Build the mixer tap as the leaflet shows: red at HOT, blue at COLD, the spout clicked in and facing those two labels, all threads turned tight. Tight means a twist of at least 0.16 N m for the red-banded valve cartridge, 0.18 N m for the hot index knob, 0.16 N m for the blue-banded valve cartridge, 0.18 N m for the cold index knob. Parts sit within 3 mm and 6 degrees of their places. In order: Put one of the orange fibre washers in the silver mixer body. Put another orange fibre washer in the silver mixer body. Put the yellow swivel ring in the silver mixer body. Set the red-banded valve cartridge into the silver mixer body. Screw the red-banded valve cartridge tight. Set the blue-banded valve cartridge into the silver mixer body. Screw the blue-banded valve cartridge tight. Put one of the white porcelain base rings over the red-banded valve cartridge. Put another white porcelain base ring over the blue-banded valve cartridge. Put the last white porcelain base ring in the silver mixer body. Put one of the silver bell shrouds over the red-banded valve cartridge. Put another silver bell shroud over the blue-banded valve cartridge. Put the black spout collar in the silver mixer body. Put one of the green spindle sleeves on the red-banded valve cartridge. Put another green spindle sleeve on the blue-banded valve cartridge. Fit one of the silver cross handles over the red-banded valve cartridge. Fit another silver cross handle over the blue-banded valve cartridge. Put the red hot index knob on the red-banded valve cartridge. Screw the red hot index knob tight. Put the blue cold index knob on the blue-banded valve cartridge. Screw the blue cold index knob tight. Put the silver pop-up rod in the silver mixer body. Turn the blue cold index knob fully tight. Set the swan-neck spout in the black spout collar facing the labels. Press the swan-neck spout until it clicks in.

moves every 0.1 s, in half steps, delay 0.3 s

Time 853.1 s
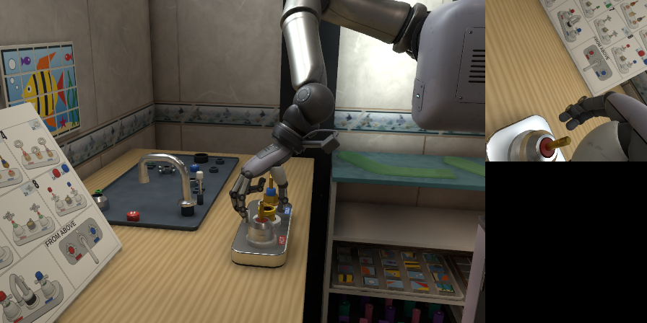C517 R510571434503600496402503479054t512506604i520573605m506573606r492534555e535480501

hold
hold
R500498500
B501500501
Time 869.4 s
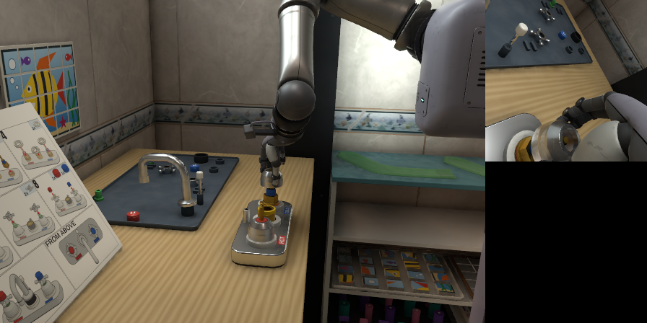C517 R517574474501600500479500598039t513513604i520564605m506565605r492536546e536477501

R501512502
R499506498
R498502496
R499500494
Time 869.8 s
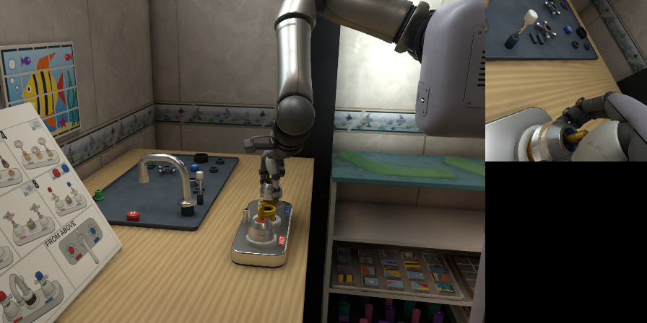C517 R517579474500600500479500598039t513513604i520564605m506565605r492536546e534481499

R503498494
R505498497
R507498501
R502500504
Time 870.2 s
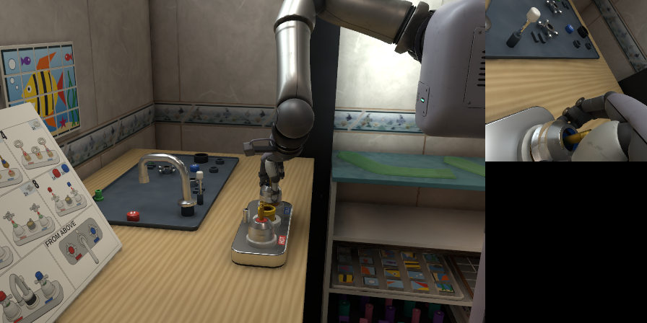C517 R517580474500600500479500598039t513513604i520564605m506565605r492536546e534482499

hold
R498502501
R501502497
R501502497
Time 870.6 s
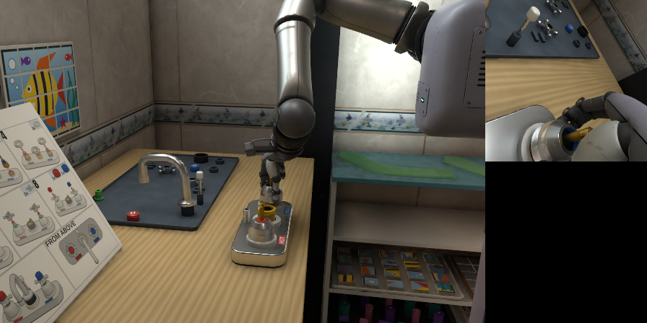C517 R517580474500600500479500598039t513513604i520564605m506565605r492536546e534482499

hold
hold
hold
R502504499
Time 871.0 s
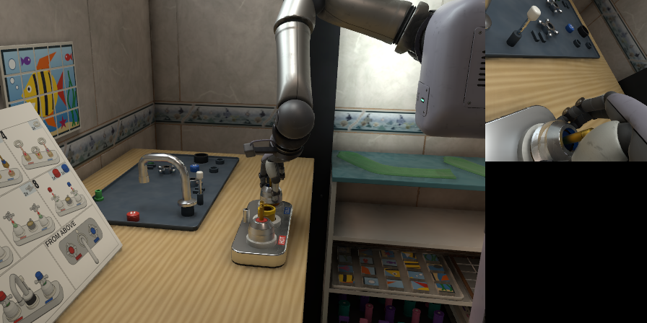C517 R517581474500600500479500598039t513513604i520564605m506564605r492536546e534482499

R502508499
R502510499
hold
R502504499
hold
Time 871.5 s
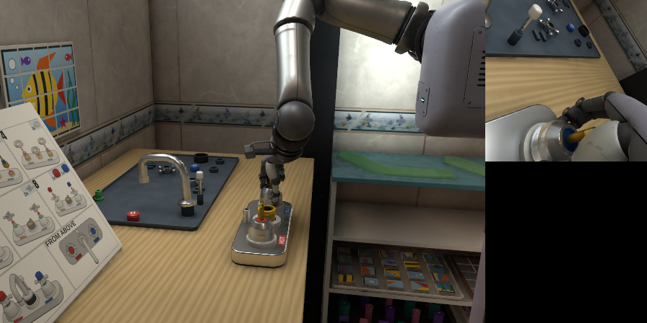C517 R517582474500600500479500598039t513513604i520564605m506564605r492536546e533482499

hold
hold
Rt500512498i499494499m500494499
Rt499500500i500499500m500499500
